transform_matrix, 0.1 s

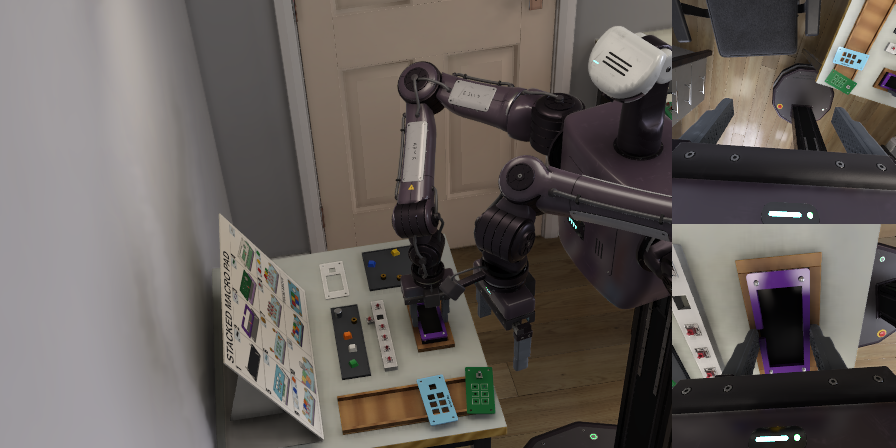R 342 -249 31, 0 0 -100, -98 21 0, 55. L 402 193 443, 0 0 -100, 0 -100 0, 110. Base. Camera 877 1077 1532, -20 -74 -65, -94 33 -9
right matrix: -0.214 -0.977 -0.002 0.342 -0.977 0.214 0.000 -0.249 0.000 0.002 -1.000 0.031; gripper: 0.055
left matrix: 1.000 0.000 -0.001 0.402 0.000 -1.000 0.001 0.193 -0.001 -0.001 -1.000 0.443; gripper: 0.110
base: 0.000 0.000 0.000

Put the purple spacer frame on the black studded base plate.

right matrix: -0.213 -0.977 0.000 0.342 -0.977 0.213 0.000 -0.249 0.000 0.000 -1.000 0.027; gripper: 0.047
left matrix: 1.000 0.000 0.000 0.403 0.000 -1.000 0.000 0.193 0.000 0.000 -1.000 0.442
